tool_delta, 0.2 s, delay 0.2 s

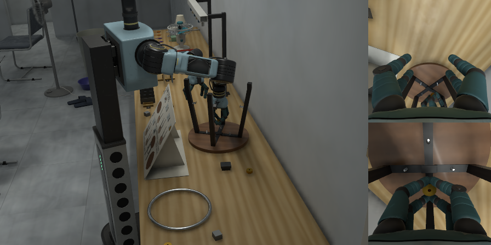R 123 944 1838, -1 100 -1, -95 -1 30, 0, tips 19 -5 130, 19 7 130, -19 3 129, -19 -3 129. L 15 881 2004, 0 100 0, 89 0 46, 70, tips 18 43 131, 19 -43 131, -19 -43 131, -19 43 131. Base. Camera 1025, -2 46 89, 100 5 0

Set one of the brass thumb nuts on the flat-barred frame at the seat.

R499500512501499500500t499507497i500488494m500491496r500508496 L500500500500500500501t500500500i500500500m500500500r500500500 B500500500
